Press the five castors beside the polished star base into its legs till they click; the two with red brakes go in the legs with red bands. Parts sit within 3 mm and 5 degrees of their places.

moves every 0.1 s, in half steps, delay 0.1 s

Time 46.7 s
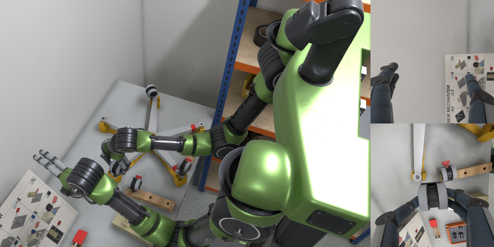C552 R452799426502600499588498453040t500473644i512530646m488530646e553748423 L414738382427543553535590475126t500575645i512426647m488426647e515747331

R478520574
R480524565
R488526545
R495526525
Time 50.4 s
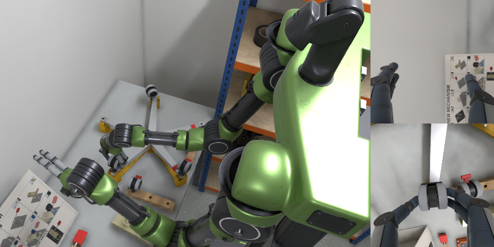C552 R448811440502600499588498453047t500469644i512533647m488533647e548746426 L414738382427543553535590475126t500575645i512426647m488426647e515747331

R516428489500498500500
R536416475500496500500t500497501
R564432453498490502500t500497501
R589462436497486505500
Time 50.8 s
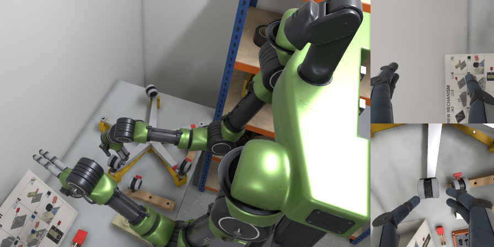C552 R452799436501600498589499455052t500466645i512535646m488535646e554748425 L414738382427543553535590475126t500575645i512426647m488426647e515747331

R597494430497486505500t500498500
R589518434497486505500
R564544453t500499500
R539564472498494500500
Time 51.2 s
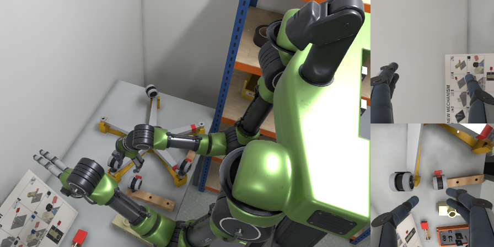C552 R467800425498600497593501462053t500464645i512535646m488535646e571751424 L415738382427543553535590475126t500575645i512426647m488426647e515747331

R518570486
R507564495
R504542497
hold
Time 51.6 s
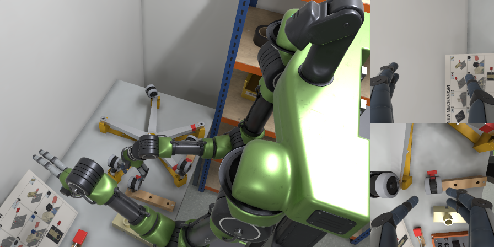C552 R469811423499600497593500463054t500464645i512535646m488535646e573751424 L414738382427543553535590475126t500575645i512426647m488426647e515747331

R504506499
hold
hold
hold
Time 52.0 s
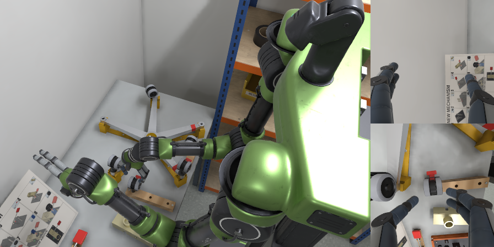C552 R469812423498600496593500463054t500464645i512535646m488535646e573751424 L414738382427543553535590475126t500575645i512426647m488426647e515747331

R502518498500498500500
R503536495500496500500
R505552495
R506556497
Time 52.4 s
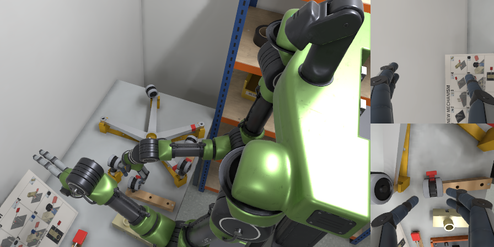C552 R469817423499600496594500465054t500464645i512535646m488535646e572751424 L414738382427543553535590475126t500575645i512426647m488426647e515747331

R504556497
R502550500
R502534500
hold
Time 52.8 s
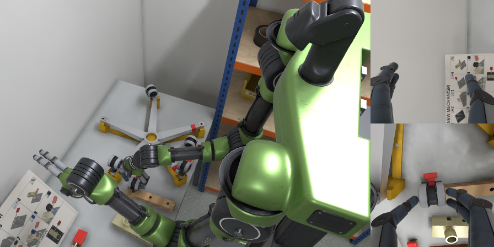C552 R469826423499600496594500465054t500464645i512535646m488535646e571751424 L414738382427543553535590475126t500575645i512426647m488426647e515747331

hold
Rt500504500i500496500m500496500
Rt500505500i500495500
Rm500495500
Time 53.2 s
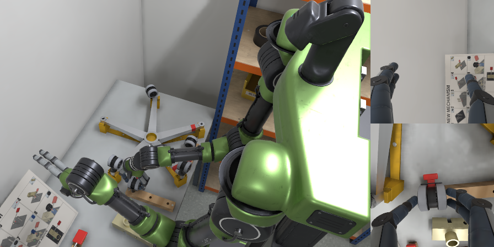C552 R469827423499600496594500465049t500467645i512532646m488533646e571751424 L414738382427543553535590475126t500575645i512426647m488426647e515747331

Rt500505500i500495500m500496500
Rt500504500i500495500m500496500
Rt500505499
Rt500518495i500486497m500486497
Rt500530488i500476493m500477493
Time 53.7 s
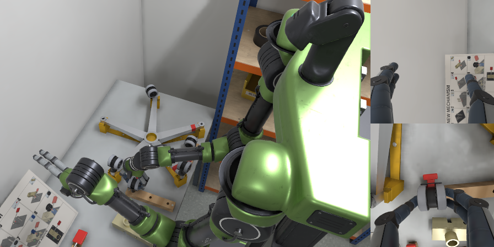C552 R469827423499600496594500465043t500470645i512530647m488530646e571751424 L414738382427543553535590475126t500575645i512426647m488426647e515747331

Rt500533485i500473490m500473491
Rt500533486i500471490m500471491
R502498500m500471490
hold
